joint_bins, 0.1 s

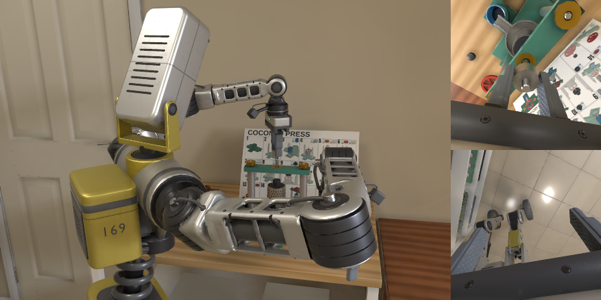R joints 132 69 -122 128 -74 88 -121, 330 -270 214, 0 0 -100, -7 -100 0, 110. L joints 110 40 -99 73 103 -98 17, 528 262 271, 0 0 -100, 27 96 1, 31. Torso joints 461. Base. Camera -223 -931 720, 41 86 -30, 90 -44 -3

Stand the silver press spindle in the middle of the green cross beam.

128 128 128 128 128 128 128 255 125 129 128 130 127 131 129 51 128 128 128 128
